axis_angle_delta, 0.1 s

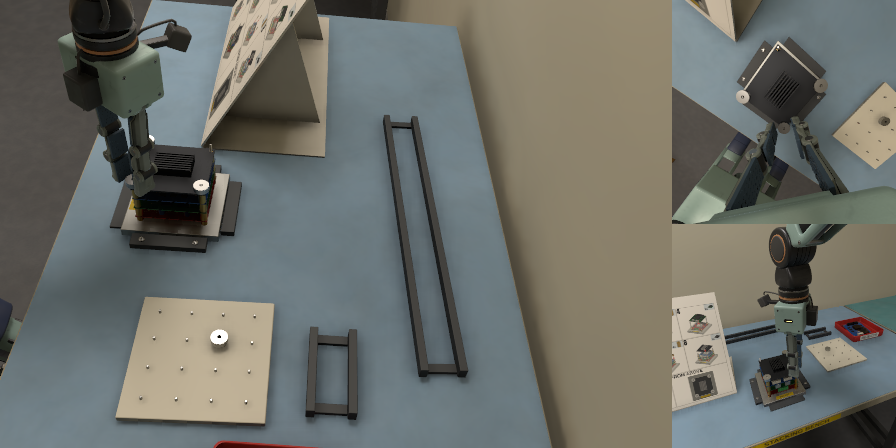R 376 103 99, 0 0 -100, 81 -59 0, 27. Base. Camera 585 -499 675, 6 68 -73, 100 1 9

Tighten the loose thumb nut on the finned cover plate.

position: 0.0 0.0 0.0; rotation: 0.00 0.00 1.00 26.0
base: 0.0 0.0 0.0
